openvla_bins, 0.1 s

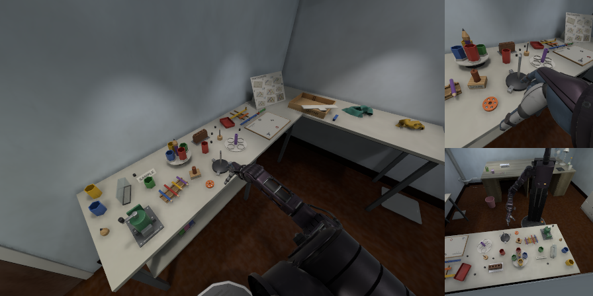R 20 131 737, -58 58 58, 8 -67 74, 60, tips 13 -10 103, 13 88 104, 5 37 62, -9 33 56, -18 32 50. Base. Head -31 42. Camera 710, 0 -74 -67

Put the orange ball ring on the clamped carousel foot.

121 133 135 128 128 128 139 128 127 128 128 128 128 128 128 128 128 128 128 128 128 128 128 128 128 128 128
